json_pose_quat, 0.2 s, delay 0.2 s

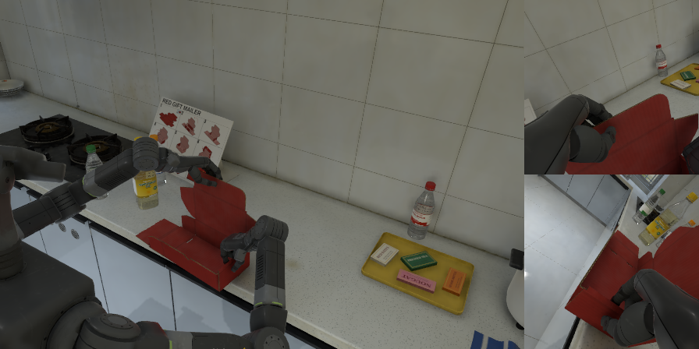R 531 -159 856, 1 9 -100, 12 99 9, 0, tips 16 38 123, 16 56 124, 6 45 64, -10 43 57, -22 41 52. L 609 -39 1050, 20 -41 -89, -92 24 -32, 0, tips 18 -60 115, 21 -70 125, 4 -67 124, -13 -65 122, -28 -81 110. Base. Camera -220 -642 1702, 76 40 -51, 49 -87 4
{"right": {"position": [0.531, -0.159, 0.856], "rotation": [0.004, 0.062, 0.997, 0.043], "gripper": 0.000, "thumb": [0.016, 0.038, 0.123], "index": [0.016, 0.056, 0.124], "middle": [0.006, 0.045, 0.064], "ring": [-0.010, 0.043, 0.057], "little": [-0.022, 0.041, 0.052]}, "left": {"position": [0.609, -0.039, 1.050], "rotation": [0.043, 0.573, -0.785, 0.233], "gripper": 0.000, "thumb": [0.018, -0.060, 0.115], "index": [0.021, -0.070, 0.125], "middle": [0.004, -0.067, 0.124], "ring": [-0.013, -0.065, 0.122], "little": [-0.028, -0.081, 0.110]}, "base": [0.000, 0.000, 0.000]}

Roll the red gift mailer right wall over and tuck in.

{"right": {"position": [0.531, -0.159, 0.842], "thumb": [0.017, 0.052, 0.118], "index": [0.019, 0.041, 0.118], "middle": [0.006, 0.045, 0.063], "ring": [-0.010, 0.043, 0.056]}, "left": {"position": [0.609, -0.039, 1.045], "rotation": [0.046, 0.575, -0.785, 0.228], "thumb": [0.022, -0.082, 0.096], "index": [0.020, -0.052, 0.119], "middle": [0.004, -0.052, 0.118], "ring": [-0.013, -0.063, 0.121], "little": [-0.028, -0.082, 0.110]}}
